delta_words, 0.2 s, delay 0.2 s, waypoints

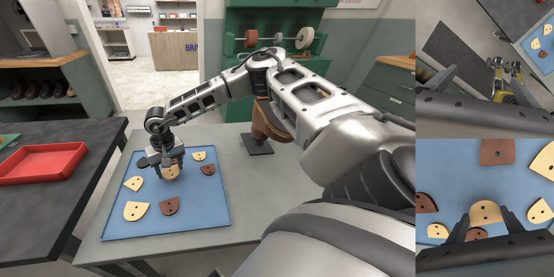R -132 426 334, 0 100 0, -86 0 -52, 64. L -423 49 -67, 0 100 0, 79 0 61, 110. Base. Head -38 40. Camera 1247, 0 64 77, 100 0 0

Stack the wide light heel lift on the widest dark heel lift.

R right 52 up 56 away 32 cw 29 close 10 L right 0 B499500500 E501496
